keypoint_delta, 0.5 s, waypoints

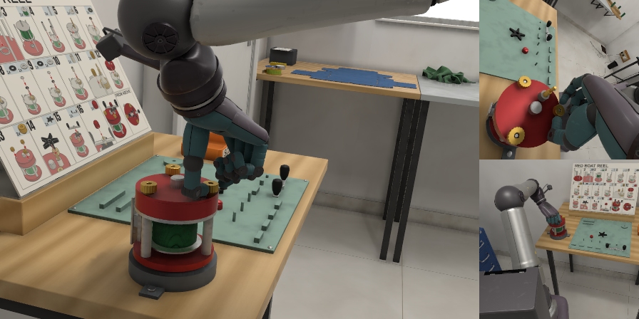R -10 237 613, 0 100 0, 62 0 79, 13, tips 17 28 107, 17 67 108, 7 44 74, -10 40 66, -21 39 59. Base. Camera 339, 3 29 96, 100 -8 0

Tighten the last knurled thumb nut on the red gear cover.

R500500501521500491479500513t500499500i500500500m500500500r500500500l500500500 B500500500
